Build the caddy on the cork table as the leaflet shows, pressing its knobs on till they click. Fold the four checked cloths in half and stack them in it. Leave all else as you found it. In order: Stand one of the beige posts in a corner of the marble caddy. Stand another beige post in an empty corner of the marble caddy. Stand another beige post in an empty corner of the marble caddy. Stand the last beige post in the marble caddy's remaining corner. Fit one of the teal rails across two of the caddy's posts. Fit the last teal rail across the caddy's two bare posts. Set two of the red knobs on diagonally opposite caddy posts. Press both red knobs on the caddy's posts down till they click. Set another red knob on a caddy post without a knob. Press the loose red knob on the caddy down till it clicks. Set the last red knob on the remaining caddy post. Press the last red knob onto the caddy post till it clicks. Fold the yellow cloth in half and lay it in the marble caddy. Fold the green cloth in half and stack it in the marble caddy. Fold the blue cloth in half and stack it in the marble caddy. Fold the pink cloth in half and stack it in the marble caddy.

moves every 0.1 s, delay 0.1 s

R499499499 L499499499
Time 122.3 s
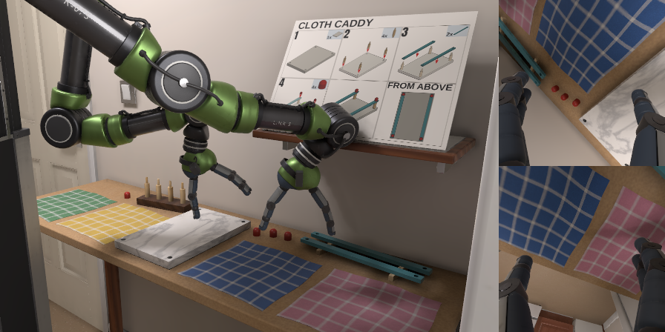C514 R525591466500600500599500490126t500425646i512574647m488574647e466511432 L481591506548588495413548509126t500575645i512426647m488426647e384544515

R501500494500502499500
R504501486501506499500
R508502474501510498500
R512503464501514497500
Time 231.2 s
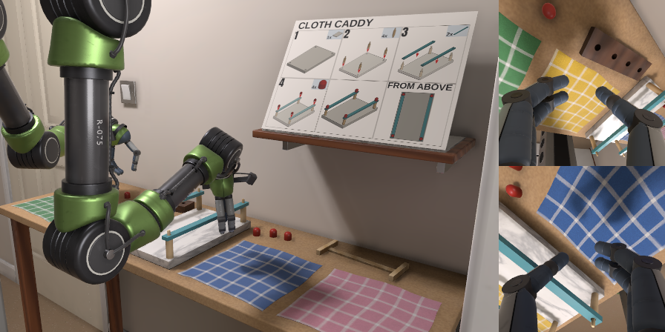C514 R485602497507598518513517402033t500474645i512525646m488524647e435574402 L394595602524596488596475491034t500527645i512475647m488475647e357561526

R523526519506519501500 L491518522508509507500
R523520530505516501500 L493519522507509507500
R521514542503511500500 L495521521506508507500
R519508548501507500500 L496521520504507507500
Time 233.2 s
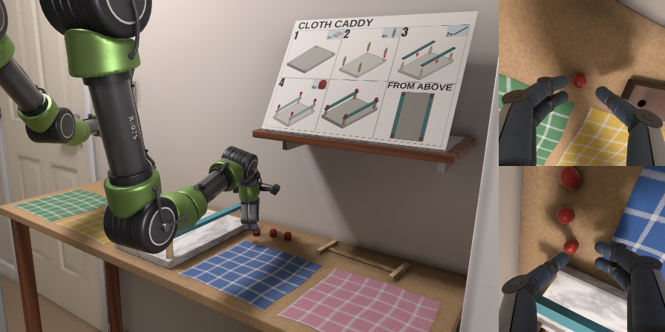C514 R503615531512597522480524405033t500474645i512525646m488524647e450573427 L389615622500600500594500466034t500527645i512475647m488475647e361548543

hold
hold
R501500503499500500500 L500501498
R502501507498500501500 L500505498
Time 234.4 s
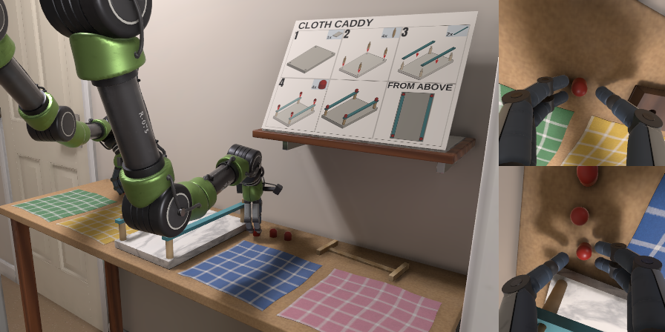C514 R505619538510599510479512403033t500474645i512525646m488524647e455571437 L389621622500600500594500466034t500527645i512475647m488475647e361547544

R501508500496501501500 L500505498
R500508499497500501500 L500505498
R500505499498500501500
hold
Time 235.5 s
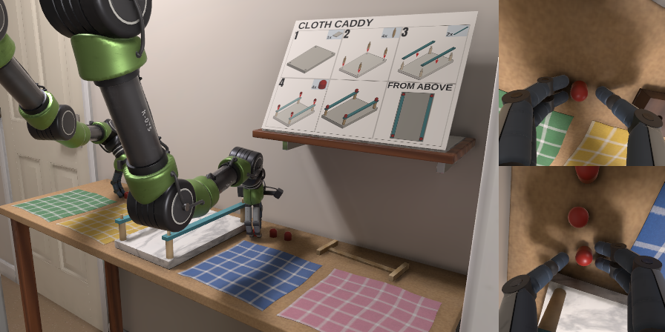C514 R505623538508600505478507403032t500475645i512524646m488524646e457569441 L389623622500600500594500466033t500526645i512476647m488476647e361546545

Rt500504500i500495500m500495500 Lt500496500i500505500m500505500
Rt500504500i500495500m500495500 Lt500496500i500505500m500505500
Rt500504500i500495500 Lt500496500i500505500m500505500
Rt500504500i500495500m500495500 Lt500496500i500505500m500505500
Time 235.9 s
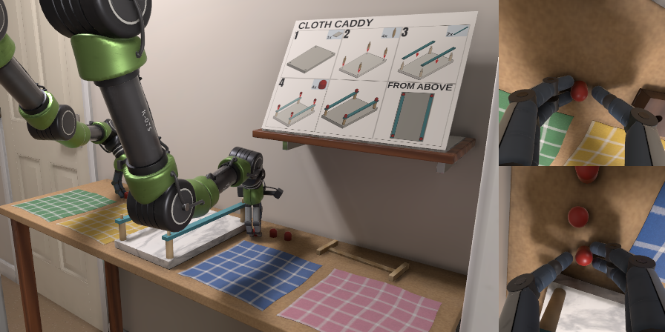C514 R505623538508600505478507403021t500480645i512518647m488519647e457569441 L389623622500600500594500466022t500521645i512482647m488482647e361546545

Rt500504500i500495500m500495500 Lt500496500i500505500m500505500
Rt500502500i500495500m500495500 Lt500496500i500505500m500505500
Rt500501500i500499500m500499500 Lt500497499i500503499m500503499
Rt500508497i500494497m500495498 Lt500490495i500509496m500508496
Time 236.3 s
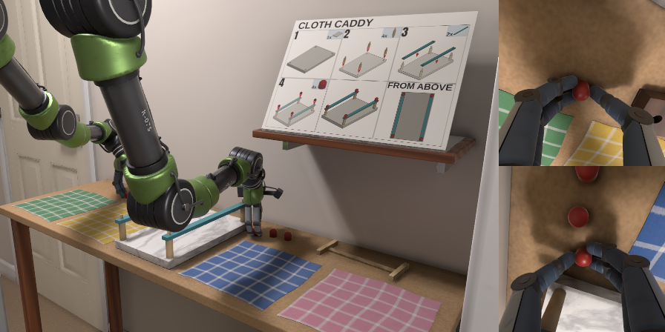C514 R505623538508600505478507403015t500483646i512514647m488516647e457569441 L389623622500600500594500466014t500518646i512486647m488487647e361546545

Rt500516493i500488495m500489495 Lt500482491i500514493m500513493
Rt500521489i500484492m500484493 Lt500480491i500516493m500515493
Rt500519490i500485493 Lt500482492
Rt500518491m500484493 Lt500483493
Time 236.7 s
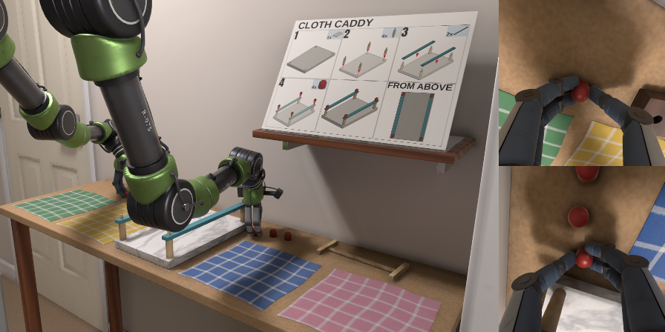C514 R505623538508600505478507403011t500486644i512512646m488515646e457569441 L389623622500600500594500466010t500515644i512488646m488488646e361546545

Rt500517493i500485494m500483493
hold
hold
hold
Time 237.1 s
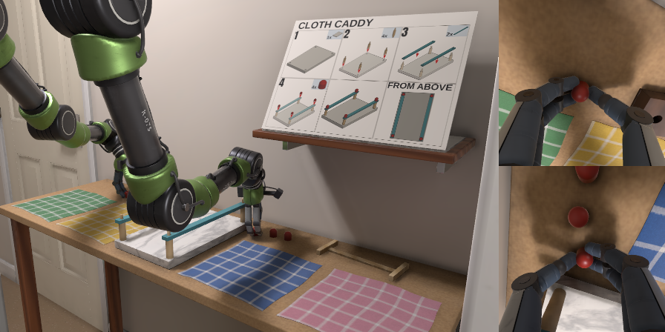C514 R505623538508600505478507403010t500486644i512512646m488515646e457569441 L389623622500600500594500466010t500514644i512488646m488488646e361546545

hold
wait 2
R500495498501500500500 L500494499
R500492497503500499500 L500489499
R500489496505500499500 L500485498
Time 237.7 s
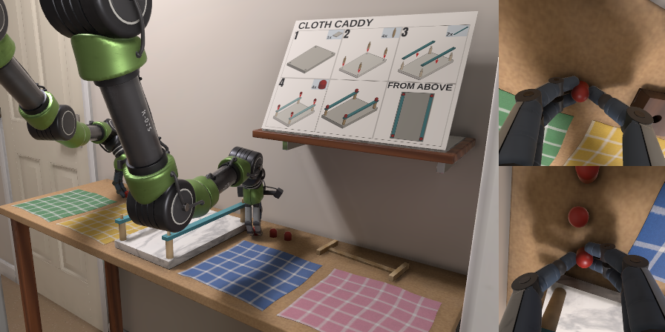C514 R505622538508599506478507403010t500486644i512512646m488515646e457569441 L389622622500600500594500466010t500514644i512488646m488488646e361546545

R499488494506499499500 L500482497
R496489489505499499500 L501479497
R494491482503498499500 L502475497
R491492475502498499500 L506473494500499500500
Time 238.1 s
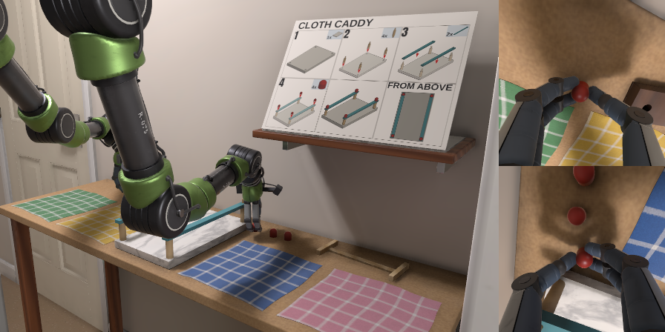C514 R504619536510599512479513403010t500486644i512512646m488515646e455571437 L389617622500600500594500466010t500514644i512488646m488488646e361548543

R488494469501498500500 L512473489500498499500
R485494462502497500500 L521475481499496498500
R483494456502497500500 L528476475499495497500
R480493449502496500500 L535477468498494496500
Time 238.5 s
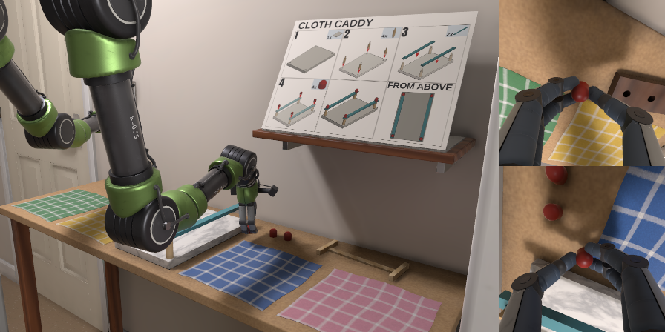C514 R500617526510599514482516403010t500486644i512512646m488515646e450573427 L393608619502600500595498469010t500514644i512488646m488488646e362551539

R477490446501495500500 L540476465498493496500
R475482448499491501500 L544477463498493496500
R472473453497487502500 L546478463498493496500
R472466457496484503500 L549482464498493499500
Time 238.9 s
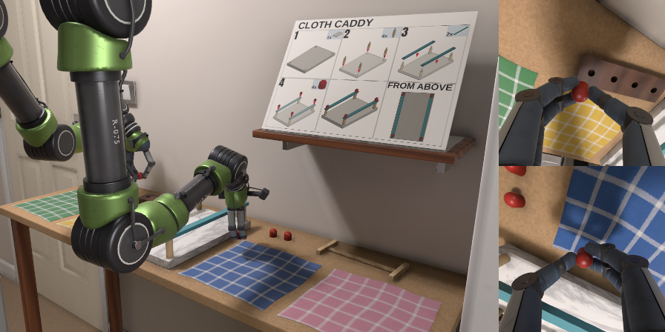C514 R492612509509598516489516402010t500486644i512512646m488515646e442575412 L407601607506600499597494476010t500514644i512488646m488488646e365558530

R470463459495483503500 L551486466499494502500
R468465464494482504500 L554489467499495505500
R464469469493482504500 L554491468499495505500
R461474475492482505500 L555491469499496505500
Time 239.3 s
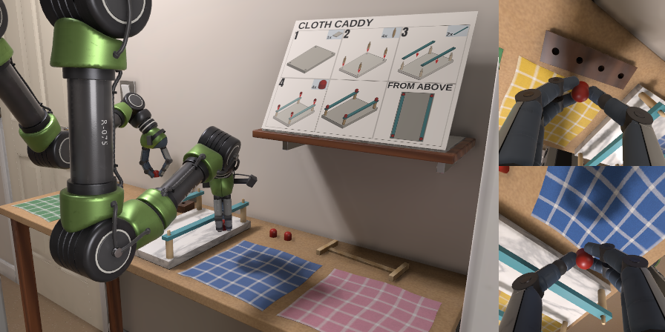C514 R482601496503599512508511401009t500487644i512511646m488514646e436574404 L424596596503600497598496483010t500514644i512488646m488488646e371561524

R459478479491482506500 L554492469499496505500
R459481483491482506500 L552492471499496505500
R461484486492483506500 L548493473499496505500t500484493i500516493m500515494
R462489492494488505500 L542494476499496504500
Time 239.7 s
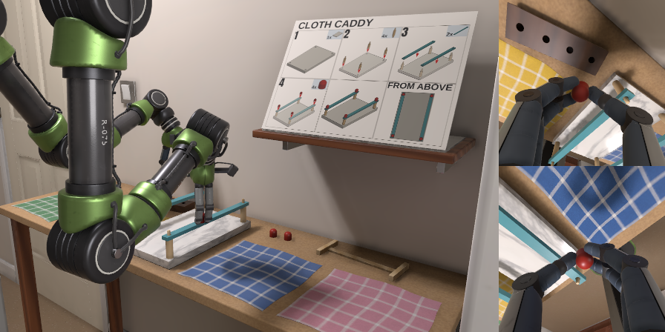C514 R469594489496600502527503404009t500487644i512511646m488514646e436574402 L441594587497600496599502488010t500514644i512488646m488488646e379560521

R464495497496492504500 L537496478500497504500
R467500502497496502500t500516493m500483492 L531497481500498502500
R470502504 L526499483
R474503505 L521501486
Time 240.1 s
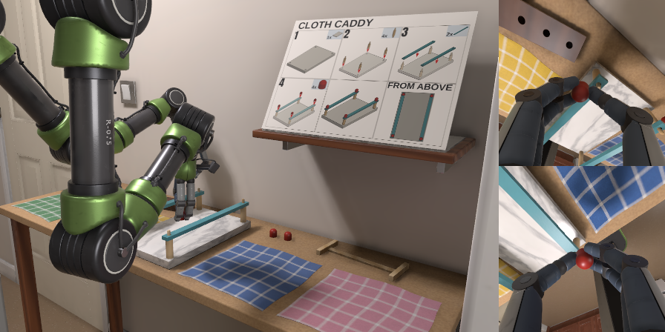C514 R457592488493600497536500407009t500487644i512511646m488514646e437574402 L454593580493600496599506491009t500514644i512488646m488488646e386558519

R478503505 L518502488
R486502503
Rt500511496i500490496m500487495
Rt500510496i500491496 L501500498
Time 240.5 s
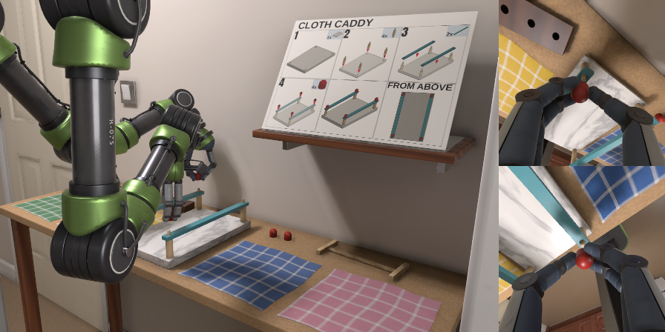C514 R451593490492600496536499407009t500487644i512511646m488514646e438574400 L459594576493600495599506491009t500514644i512488646m488488646e389557518

hold
Rm500488495
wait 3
L499499500
hold
hold
R498504499501500499500 L499503500
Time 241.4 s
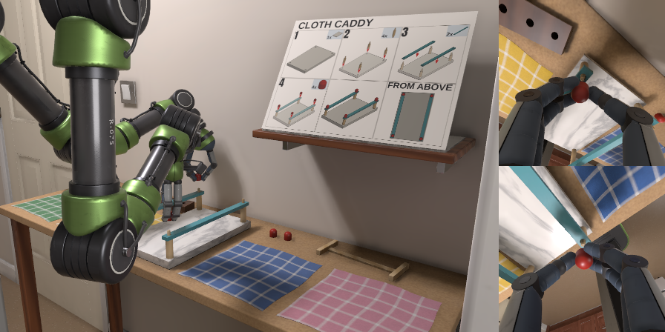C514 R451593490492600497536500407010t500486644i512511646m488514646e438574400 L459594576493600495599506491009t500514644i512488646m488488646e389557518

R498509499501500498500 L499508500
R498513499 L499511499
R499513499 L499512499
R499511499 L499510499
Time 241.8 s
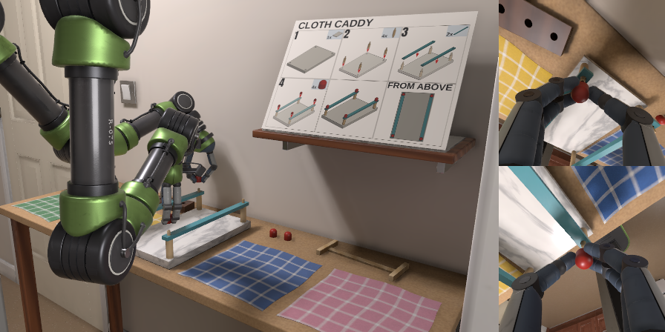C514 R450595490494600497536500407010t500486644i512511646m488514646e438574399 L459596576493600495599506491009t500514644i512488646m488488646e389558518

R499509499 L499508499
R499506499 L499506499
R499505499 L499505499
R500504499 L499504499
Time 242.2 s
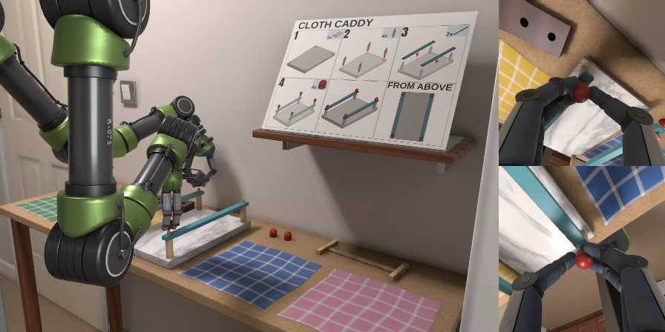C514 R450599490494600497536500407010t500486644i512511646m488514646e438573397 L459599576493600495599506491009t500514644i512488646m488488646e389558517

R500504499 L499504499
R500504499 L500503499
R499503499 L500503500
R499503499 L500502500
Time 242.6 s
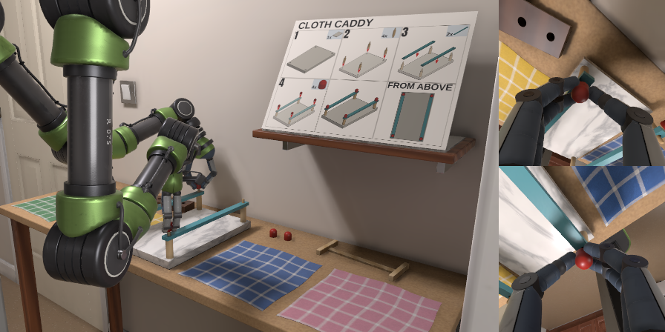C514 R450600490494600497536500407010t500486644i512511646m488514646e438573396 L459601576493600495599506491009t500514644i512488646m488488646e388558517

R499502500 L499502500
L499501499
R499501499
hold
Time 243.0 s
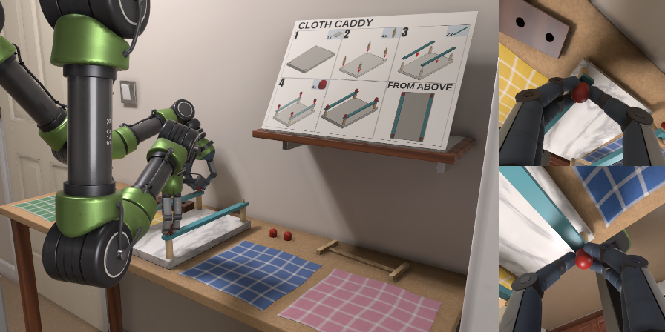C514 R450601490494600497536500407010t500486644i512511646m488514646e438573396 L459602576493600495599506491009t500514644i512488646m488488646e388558517

Lt500485494i500516492m500515493
hold
hold
hold
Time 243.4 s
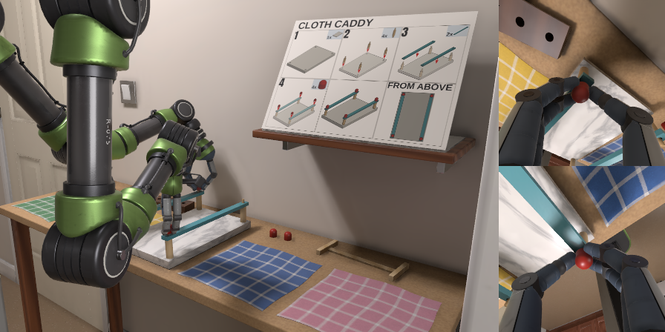C514 R450602490494600497536500407010t500486644i512511646m488514646e437573396 L459602576493600495599506491009t500515644i512489646m488489646e388558517

R500501500 L499501499
R500502500 L499502499
R500503500 L499504499
R499504499 L500504500
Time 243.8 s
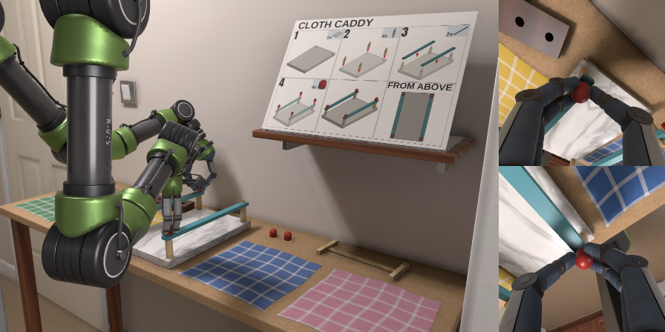C514 R450602490494600497536500407010t500486644i512511646m488514646e437573396 L459602576493600495599506491009t500515644i512489645m488489645e388559517

R499504499 L500503500
R499503499 L500502500
R499504499t500513495i500491497m500486494 L499503499
Rt500515493i500489496m500484493
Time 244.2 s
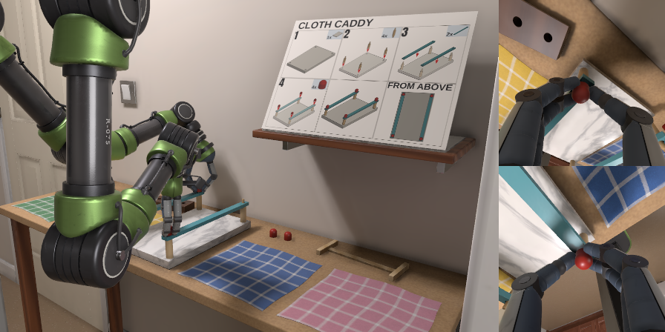C514 R450603490494600498536500407010t500486644i512511645m488514646e437573396 L459603576493600495599506491009t500515644i512489645m488489645e388558517

R499504499t500517492i500488495m500483492 L499504499
R499504499500500500500i500488496
Rt500517493
hold
hold
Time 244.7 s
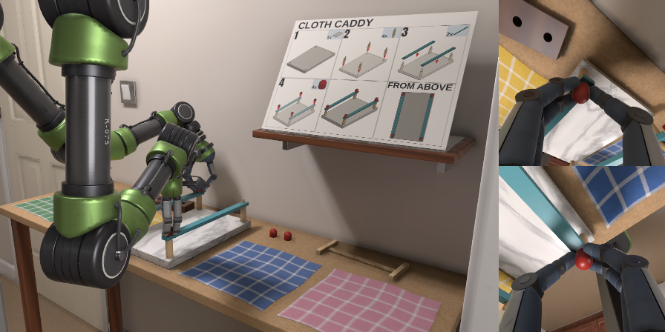C514 R450603490494600498536500407009t500486644i512511645m488513645e437573395 L459603576494600496599506491009t500515644i512489645m488489645e388558517

Rt500509497i500494498m500491497 Lt500492497i500507497m500507497
Rt500500499i500499500m500500501 Lt500501500i500501500m500501500
Rt500499500i500501500m500502500 Lt500501500i500499500m500499500
Rt500498500i500503500m500503500 Lt500502500i500497500m500497500
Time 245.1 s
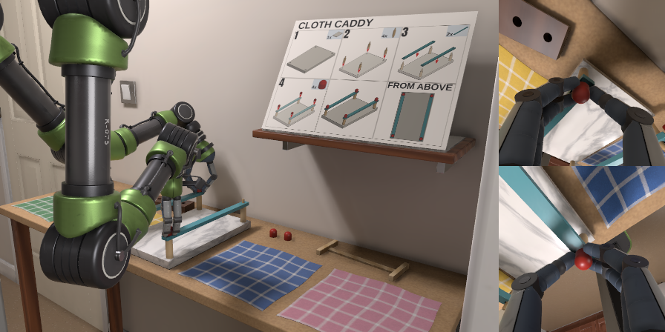C514 R450603490494600498536500407010t500485644i512511645m488514645e437573395 L459603576494600496599506491011t500516644i512488645m488489645e388558517

Rt500497500i500505500m500505500 Lt500503500i500496500m500495501
Rt500497500i500505501m500505501 Lt500503500m500495501
Rt500497500i500505501m500506501 Lt500503500i500497500m500494502
Rt500499500m500506502 Lt500501500m500494502
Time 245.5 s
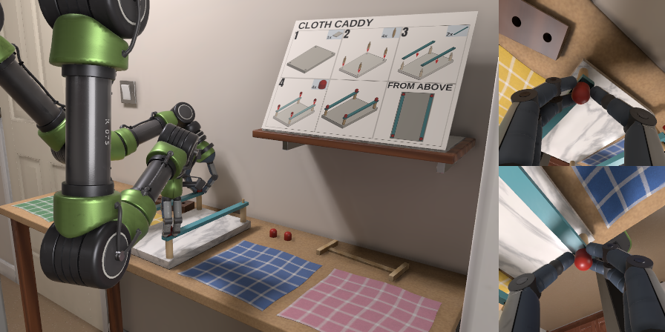C514 R450603490494600498536500407016t500481644i512515645m488515644e437573395 L459604576493600495599506491016t500520644i512485645m488488644e388558517

Ri500501500m500506502 Lt500499500i500499500m500494503
Rm500506503 Lm500493503
Ri500499500m500507503
Lm500493503
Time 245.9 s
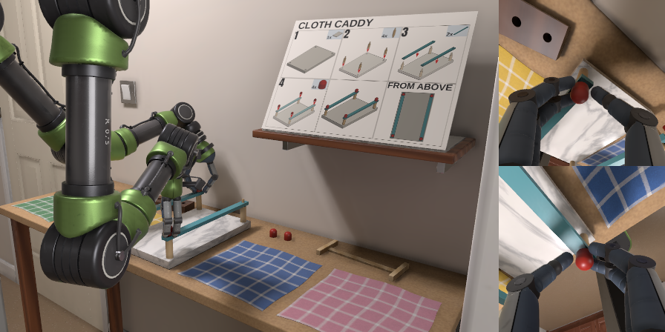C514 R450603490494600498536500407019t500480644i512517645m488516644e437573395 L459604576493600495599506491018t500520644i512483646m488486644e388558517

Rm500508503 Lm500493503
Lm500493503
Rm500508504 Li500501500m500492503
Rm500508504 L499502499
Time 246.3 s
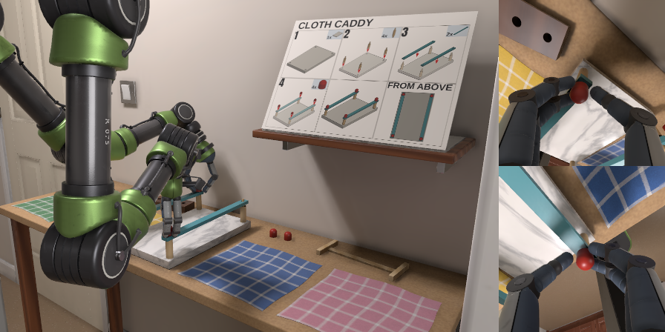C514 R450603490494600498536500407020t500480644i512517645m488517644e437573395 L459603576493600495599506491019t500519644i512483646m488485644e388558517

R500498499500500499500m500508504 L499497499501500499500
R499493499501500498500m500508503 L499492498502500498500
R499487499501500497500 L500487498503500497500i500502499m500494503
R498484499502500497500i500501500m500501500 L500484498503500496500i500498500m500498501
